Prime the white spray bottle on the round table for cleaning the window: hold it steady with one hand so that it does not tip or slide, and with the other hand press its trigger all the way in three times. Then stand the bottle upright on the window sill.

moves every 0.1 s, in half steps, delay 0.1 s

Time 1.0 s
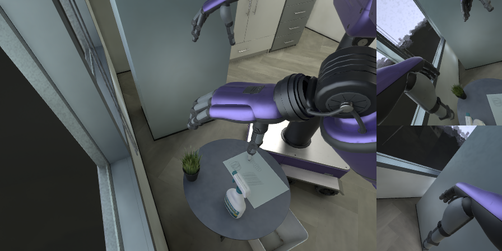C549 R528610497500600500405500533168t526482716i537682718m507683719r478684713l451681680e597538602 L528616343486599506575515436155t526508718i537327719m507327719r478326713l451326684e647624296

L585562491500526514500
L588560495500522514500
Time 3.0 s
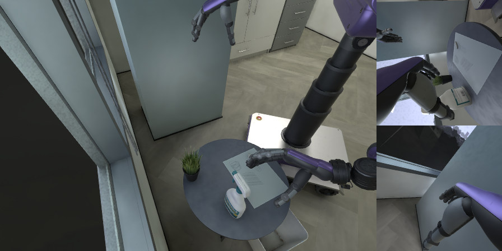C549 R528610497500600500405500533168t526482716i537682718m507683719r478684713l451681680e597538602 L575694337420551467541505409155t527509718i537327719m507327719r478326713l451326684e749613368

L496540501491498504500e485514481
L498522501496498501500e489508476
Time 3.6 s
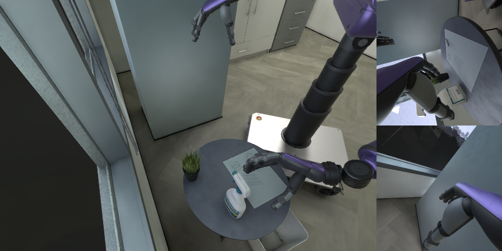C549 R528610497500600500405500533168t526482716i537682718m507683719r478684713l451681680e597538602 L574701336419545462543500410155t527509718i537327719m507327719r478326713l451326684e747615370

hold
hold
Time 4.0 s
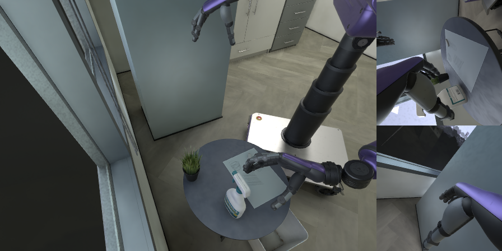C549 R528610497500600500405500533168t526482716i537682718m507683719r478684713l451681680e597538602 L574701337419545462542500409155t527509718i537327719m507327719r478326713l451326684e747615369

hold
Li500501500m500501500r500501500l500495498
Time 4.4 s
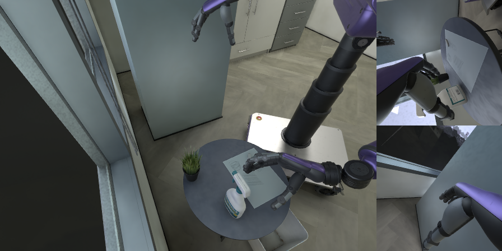C549 R528610497500600500405500533168t526482716i537682718m507683719r478684713l451681680e597538602 L574702337419545462542500409154t527508718i537328720m507328719r478327713l451323682e747615369

L470512484t500489500i500511500m500512500r500512500l500510505e472510422
L460516479t500497500i500501500m500501500l500509504e463512402
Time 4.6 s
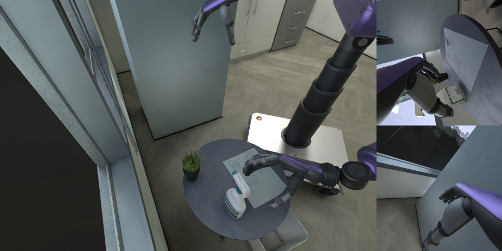C549 R528610497500600500405500533168t526482716i537682718m507683719r478684713l451681680e597538602 L571703335419545462543500410134t527498718i537338720m507337719r478336713l451330686e746616366

L454520478t500486501i500508501m500504500l500507503e456514395
L454520478t500497500i500502500m500501500e451520412
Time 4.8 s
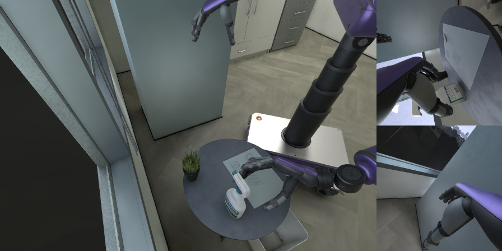C549 R528610497500600500405500533168t526482716i537682718m507683719r478684713l451681680e597538602 L566705333419545462543500410131t527496718i537339720m507339719r478340713l451336688e743617358

L453518476t500485500i500509500m500506500e446526430
L453518476t499506499i500498499m500501500
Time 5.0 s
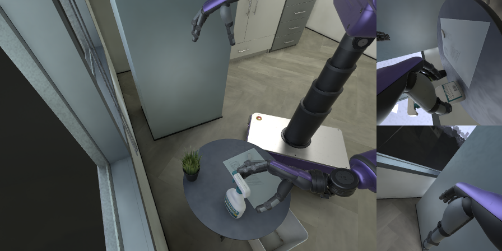C549 R528610497500600500405500533168t526482716i537682718m507683719r478684713l451681680e597538602 L562707331419545462543500410120t527489719i537344720m507341719r478340713l451338689e739619352

L453520476
L458518477
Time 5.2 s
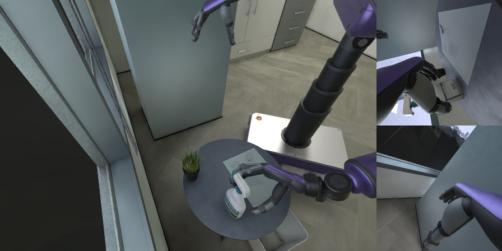C549 R528610497500600500405500533168t526482716i537682718m507683719r478684713l451681680e597538602 L555709328419545462542500409118t526489718i537345719m507343719r478340713l451339689e734622348

L469514482
L481508489
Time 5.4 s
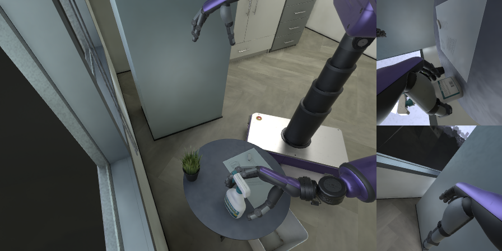C549 R528610497500600500405500533168t526482716i537682718m507683719r478684713l451681680e597538602 L550711326419545462542500409125t526494718i537342719m507342719r478340713l451339689e730625345

L491504494
hold
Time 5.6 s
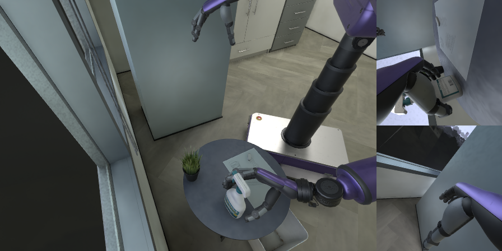C549 R528610497500600500405500533168t526482716i537682718m507683719r478684713l451681680e597538602 L548712325419545462542500409126t526494718i537342719m507342719r478340713l451339689e727627343

hold
hold
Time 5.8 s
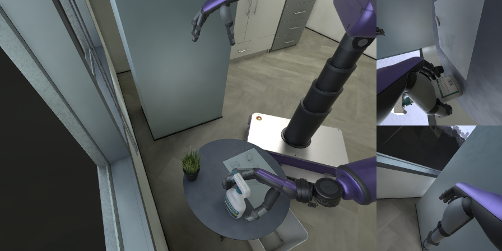C549 R528610497500600500405500533168t526482716i537682718m507683719r478684713l451681680e597538602 L548712325419545462542500409126t526494718i537342719m507342719r478340713l451339689e727627343

Lt501496500i500505500m500504500r500504500l500504501
Lt501488500i500513500m500512500r500512500l500511502
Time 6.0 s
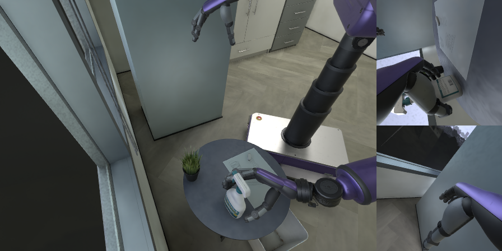C549 R528610497500600500405500533168t526482716i537682718m507683719r478684713l451681680e597538602 L548712325419545462542500409126t526494718i537342719m507342719r478341713l451339689e727627343

Lt500488500i500513500m500512500r500512500l500512501
Lt500488500i500513500m500512500r500512500l500513500
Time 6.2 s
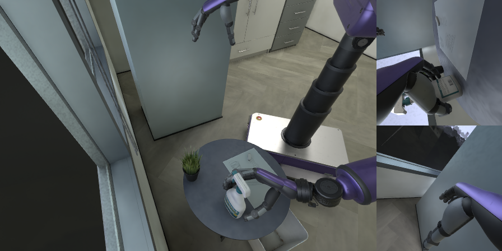C549 R528610497500600500405500533168t526482716i537682718m507683719r478684713l451681680e597538602 L548712325419545462542500409110t527487718i537351719m507350719r478349713l452347691e727627343

Lt500490500i500501500m500512500r500512500l500511500
Lt500490500i500498500m500499500r500512500l500505500
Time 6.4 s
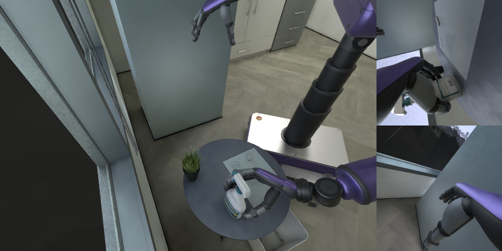C549 R528610497500600500405500533168t526482716i537682718m507683719r478684713l451681680e597538602 L548712325419545462542500409099t526481718i537356719m507356719r478355713l452355691e727627343

Lt500495500i500503500m500500499r500503500l500500501
Lt501482499i500512500m500505499l500498500
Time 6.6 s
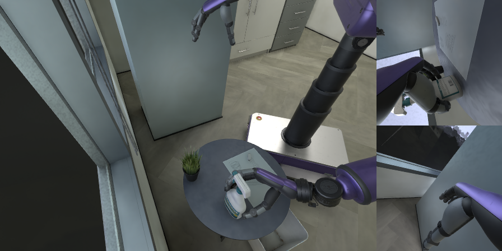C549 R528610497500600500405500533168t526482716i537682718m507683719r478684713l451681680e597538602 L548712325419545462542500409099t526479718i537354719m507355720r478363713l452359691e727627343

Lt502470496i500519499m500511498r500499500
Lt502466495i499520498m500512498r500503500
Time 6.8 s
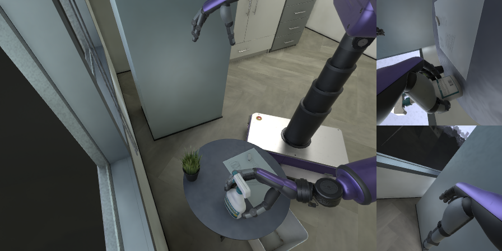C549 R528610497500600500405500533168t526482716i537682718m507683719r478684713l451681680e597538602 L548712325419545462542500409097t526479718i537356719m507356719r478361713l452357691e727627343

Lt502464495i499522498m500514498r500505499l500502500
Lt502464495l500503500
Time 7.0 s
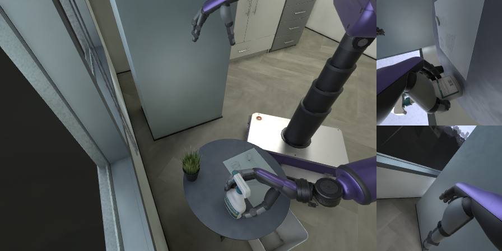C549 R528610497500600500405500533168t526482716i537682718m507683719r478684713l451681680e597538602 L548712325419545462542500409095t526478718i537356719m507356719r478362713l452357691e727627343

Lr500504500
hold
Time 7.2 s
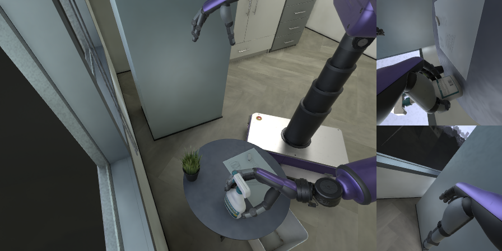C549 R528610497500600500405500533168t526482716i537682718m507683719r478684713l451681680e597538602 L548712325419545462542500409095t526478718i537357719m507356719r478363712l452359691e727627342

hold
Ri499500500m500498500
